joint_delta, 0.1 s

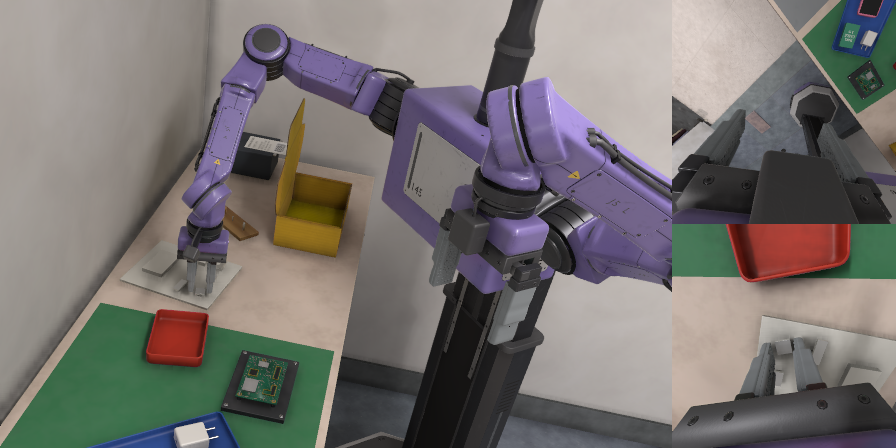R joints 109 47 39 106 78 60 -29, 462 -259 33, 0 0 -100, 90 -44 0, 26. L joints 155 65 56 91 49 156 137, 427 402 475, 0 0 -100, 0 -100 0, 94. Torso joints 804. Base. Camera 922 831 918, -49 -70 -51, -86 49 15

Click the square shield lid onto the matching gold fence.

R489495501493498492505500 B500500500
